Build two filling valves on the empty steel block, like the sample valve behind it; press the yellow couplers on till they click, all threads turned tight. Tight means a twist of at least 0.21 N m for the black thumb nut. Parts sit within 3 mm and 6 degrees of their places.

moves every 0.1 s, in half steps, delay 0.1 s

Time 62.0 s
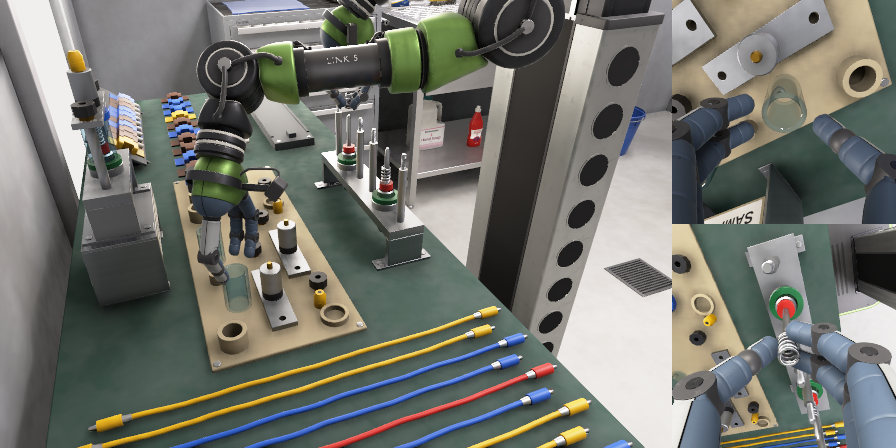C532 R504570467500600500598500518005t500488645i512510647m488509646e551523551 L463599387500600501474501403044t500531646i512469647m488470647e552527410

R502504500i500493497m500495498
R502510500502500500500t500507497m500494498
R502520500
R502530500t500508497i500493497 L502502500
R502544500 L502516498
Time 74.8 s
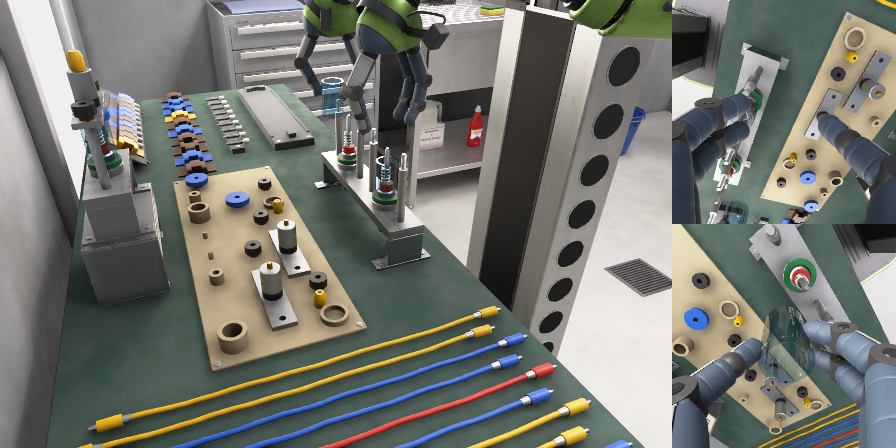C532 R499563463500600500598500482031t500476645i512523646m488523647e546528537 L516558410500600500418500442052t500535646i512466647m488466647e612524406

R524502523
hold
hold
hold
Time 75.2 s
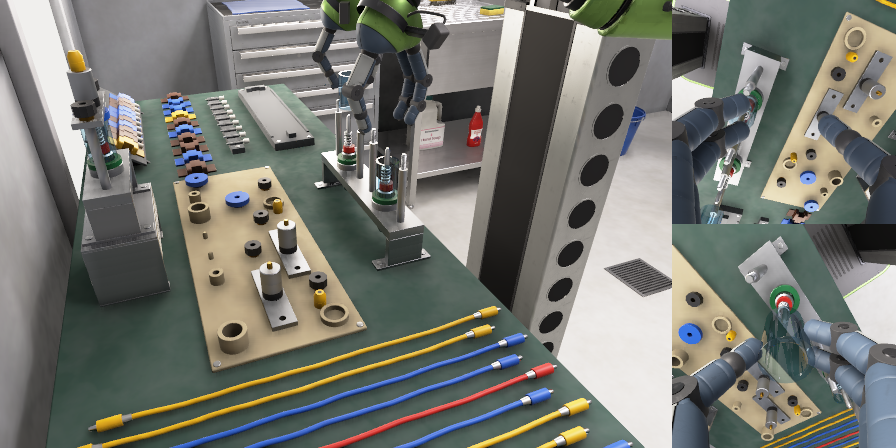C532 R505562468501600500599499483031t500476645i512523646m488523647e547526545 L516558410499600500418500442052t500535646i512466647m488466647e612524406

hold
hold
R502500500
R502502498
hold
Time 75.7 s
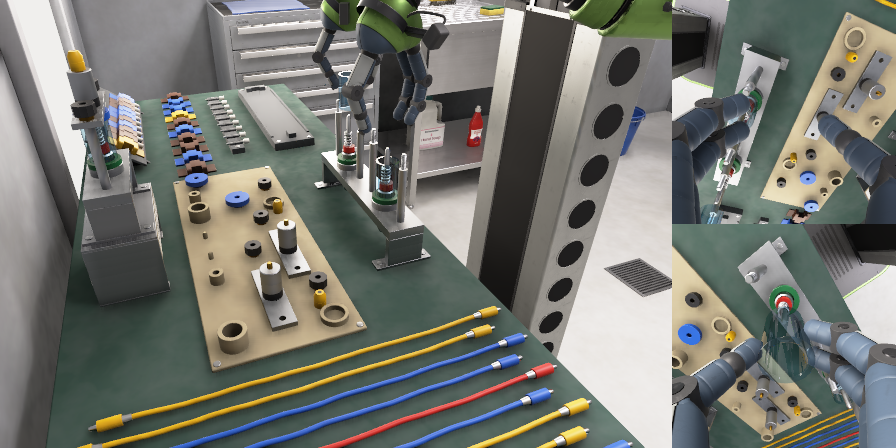C532 R505562468501600500599499483031t500476645i512523646m488523647e548526545 L516558410499600500418500442052t500535646i512466647m488466647e612524406

hold
hold
R500504500498500500500
R498510502
R498520502496500499500
